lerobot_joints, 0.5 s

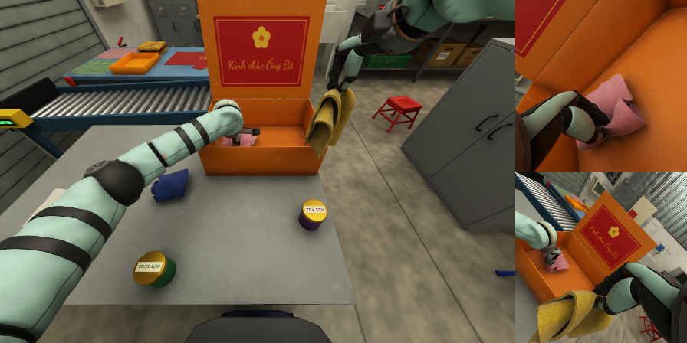R joints 129 77 -86 109 113 -77 76, 554 -153 312, 6 8 -99, 98 21 7, 0, tips 8 33 103, 18 43 106, 4 48 107. L joints 85 28 -57 62 67 -87 83, 705 78 32, -5 -1 -100, -99 -12 5, 2, tips 2 -30 104, 17 -42 104, 3 -47 106. Torso joints 150. Base. Head 0 36. Camera 211 -1 475, 64 0 -77, 0 -100 0
{"right_j1.pos": 129.5, "right_j2.pos": 76.8, "right_j3.pos": -86.4, "right_j4.pos": 108.9, "right_j5.pos": 112.7, "right_j6.pos": -77.4, "right_j7.pos": 75.8, "right_grip.pos": 0, "right_thumb_x.pos": 7.5, "right_thumb_y.pos": 33.0, "right_thumb_z.pos": 103.5, "right_index_x.pos": 17.9, "right_index_y.pos": 42.6, "right_index_z.pos": 105.5, "right_middle_x.pos": 3.8, "right_middle_y.pos": 48.3, "right_middle_z.pos": 106.7, "left_j1.pos": 84.9, "left_j2.pos": 28.3, "left_j3.pos": -56.7, "left_j4.pos": 62.0, "left_j5.pos": 67.5, "left_j6.pos": -87.3, "left_j7.pos": 83.2, "left_grip.pos": 3, "left_thumb_x.pos": 2.3, "left_thumb_y.pos": -29.7, "left_thumb_z.pos": 104.0, "left_index_x.pos": 17.5, "left_index_y.pos": -41.6, "left_index_z.pos": 104.5, "left_middle_x.pos": 2.9, "left_middle_y.pos": -47.2, "left_middle_z.pos": 106.4, "t1.pos": 150.0, "forward.pos": 0.0, "left.pos": 0.0, "turn_left.pos": 0.0, "pan.pos": 0.1, "tilt.pos": 35.6}

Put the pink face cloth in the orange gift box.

{"right_j1.pos": 129.6, "right_j2.pos": 76.8, "right_j3.pos": -86.3, "right_j4.pos": 108.8, "right_j5.pos": 112.8, "right_j6.pos": -77.5, "right_j7.pos": 75.7, "right_grip.pos": 1, "right_thumb_x.pos": 17.9, "right_thumb_y.pos": 70.1, "right_thumb_z.pos": 80.5, "right_index_x.pos": 15.0, "right_index_y.pos": 16.9, "right_index_z.pos": 89.7, "right_middle_x.pos": 4.4, "right_middle_y.pos": 31.6, "right_middle_z.pos": 97.3, "left_j1.pos": 85.9, "left_j2.pos": 29.3, "left_j3.pos": -57.8, "left_j4.pos": 63.1, "left_j5.pos": 68.7, "left_j6.pos": -87.7, "left_j7.pos": 84.2, "left_grip.pos": 1, "left_thumb_x.pos": 18.5, "left_thumb_y.pos": -71.8, "left_thumb_z.pos": 78.8, "left_index_x.pos": 15.8, "left_index_y.pos": -19.2, "left_index_z.pos": 90.1, "left_middle_x.pos": 4.6, "left_middle_y.pos": -29.4, "left_middle_z.pos": 96.4, "t1.pos": 149.4, "forward.pos": 0.3, "left.pos": -0.1, "turn_left.pos": 0.0, "pan.pos": 0.1, "tilt.pos": 35.6}
